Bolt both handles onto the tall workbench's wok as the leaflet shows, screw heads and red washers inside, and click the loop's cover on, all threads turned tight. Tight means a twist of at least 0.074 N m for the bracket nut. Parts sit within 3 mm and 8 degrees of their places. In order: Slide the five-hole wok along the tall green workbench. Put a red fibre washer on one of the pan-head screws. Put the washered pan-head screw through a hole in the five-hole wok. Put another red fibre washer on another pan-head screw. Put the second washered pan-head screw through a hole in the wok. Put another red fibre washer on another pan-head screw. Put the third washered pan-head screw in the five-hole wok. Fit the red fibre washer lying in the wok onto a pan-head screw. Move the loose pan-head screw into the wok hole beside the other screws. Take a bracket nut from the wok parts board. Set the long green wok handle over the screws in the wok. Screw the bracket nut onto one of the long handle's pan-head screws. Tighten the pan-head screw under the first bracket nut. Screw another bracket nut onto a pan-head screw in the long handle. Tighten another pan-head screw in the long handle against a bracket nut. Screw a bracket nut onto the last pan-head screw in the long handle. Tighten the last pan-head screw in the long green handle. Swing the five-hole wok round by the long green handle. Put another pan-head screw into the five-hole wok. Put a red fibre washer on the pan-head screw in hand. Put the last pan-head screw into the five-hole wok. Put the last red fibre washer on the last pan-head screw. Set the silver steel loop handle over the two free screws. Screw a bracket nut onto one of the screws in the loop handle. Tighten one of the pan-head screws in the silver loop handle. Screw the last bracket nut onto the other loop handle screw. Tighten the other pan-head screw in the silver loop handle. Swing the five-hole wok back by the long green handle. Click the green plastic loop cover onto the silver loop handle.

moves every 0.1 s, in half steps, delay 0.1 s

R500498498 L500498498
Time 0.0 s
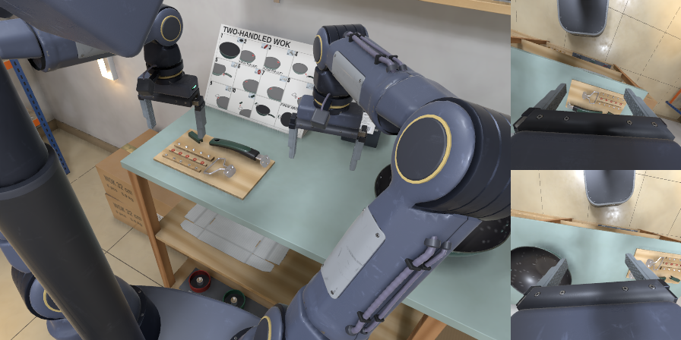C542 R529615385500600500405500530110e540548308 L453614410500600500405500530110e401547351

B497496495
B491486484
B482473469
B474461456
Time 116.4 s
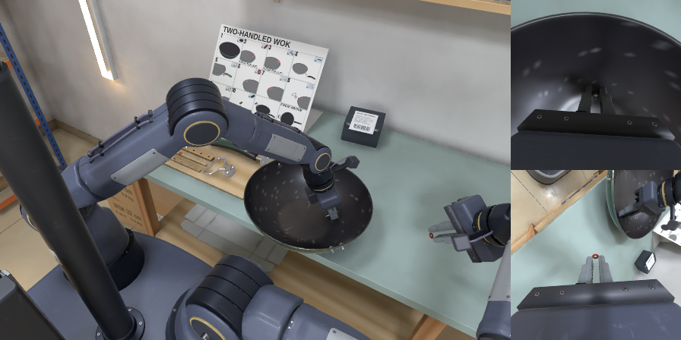C542 R589648365477582552459443571010e557617273 L549682408535593505518499402014e471581377

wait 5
L496498501500500500496
hold
hold
L498498498500500498497
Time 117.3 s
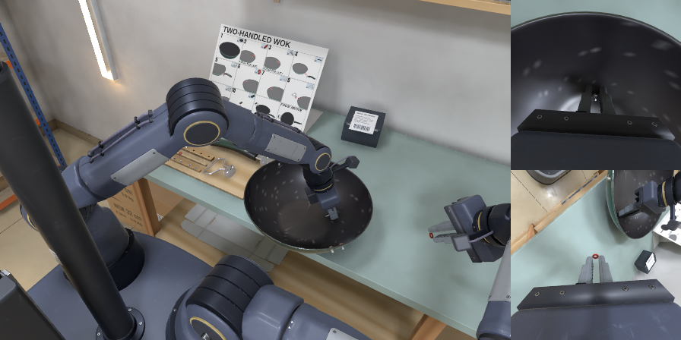C542 R589648365477582552459443571010e557617273 L549682408535593505518499402011e471581377

hold
hold
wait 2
L494492501
L492482499502502502500
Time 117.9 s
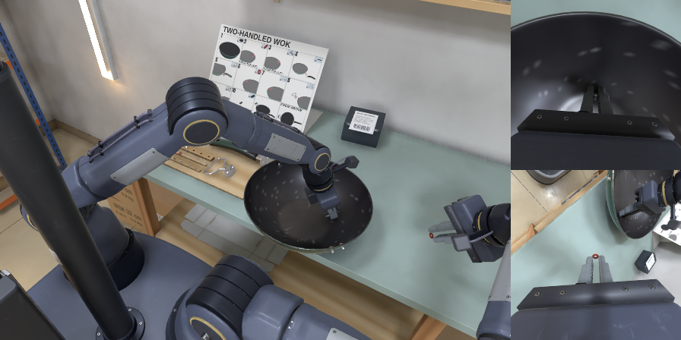C542 R589648365477582552459443571010e557617273 L549682408536593505518499402008e470581377

L492468499505508503500
L493452497505518505500
L496434499510534510500
L496422501515548514500
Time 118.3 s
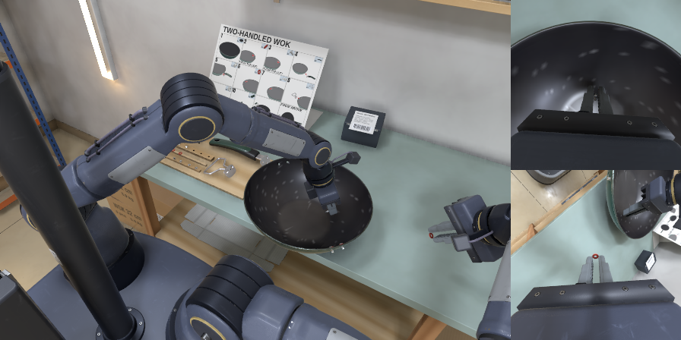C542 R589648365477582552459443571010e557617273 L548676408534594505511502401008e468577376

L494422501515554516500
L485432505515558514500
L472452511514558510500
L460466515513560506500
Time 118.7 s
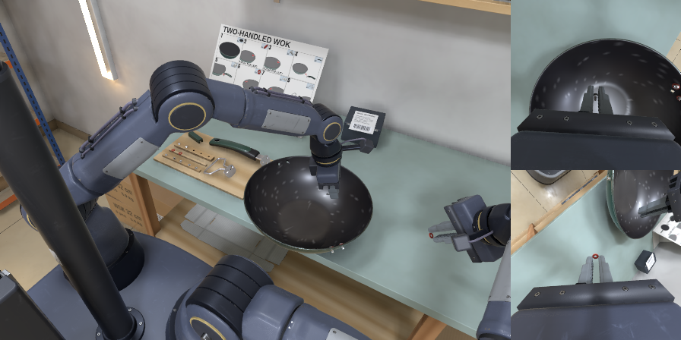C542 R589648365477582552459443571010e557617273 L546661408526596504474511404008e465573378

L452476517513562506500
L452478517513562506500
L450480517511560504500
L450480517511562504500
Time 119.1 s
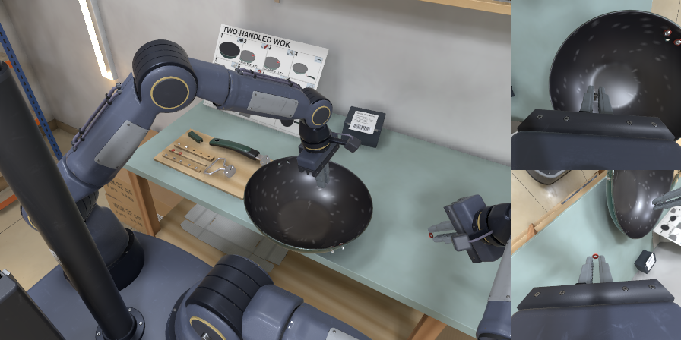C542 R589648365477582552459443571010e558617273 L538655411523597503436517425008e457566383

L452480517511560504500
L452478517511562504500
L450478517511562502500
R492496501500502502500 L450480517511560502500
